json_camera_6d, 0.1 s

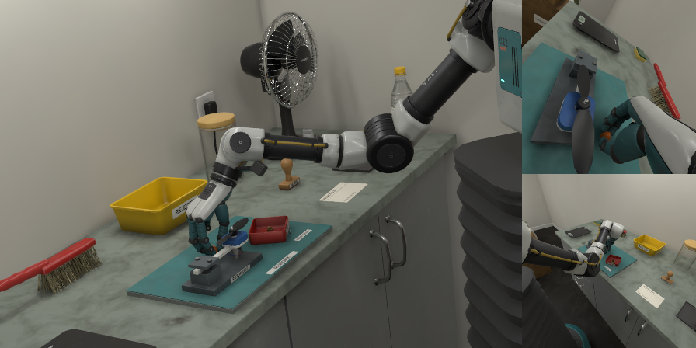R -99 156 1835, 14 94 31, -81 29 -52, 8, tips 16 35 124, 24 56 125, 6 59 125, -10 40 63, -21 39 57. Base. Camera 742, -14 -94 -31
{"arm": {"position": [-0.099, 0.156, 1.835], "rotation": [0.574, 0.182, -0.798, -0.807, 0.287, -0.515], "gripper": 0.008, "thumb": [0.016, 0.035, 0.124], "index": [0.024, 0.056, 0.125], "middle": [0.006, 0.059, 0.125], "ring": [-0.010, 0.040, 0.063], "little": [-0.021, 0.039, 0.057]}, "base": [0.000, 0.000, 0.000]}

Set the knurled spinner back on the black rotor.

{"arm": {"position": [-0.100, 0.142, 1.831], "rotation": [0.598, 0.173, -0.782, -0.790, 0.293, -0.539], "gripper": 0.000, "thumb": [0.016, 0.043, 0.121], "index": [0.023, 0.053, 0.124], "middle": [0.006, 0.054, 0.123], "ring": [-0.010, 0.040, 0.061], "little": [-0.020, 0.040, 0.055]}, "base": [0.000, 0.000, 0.000]}
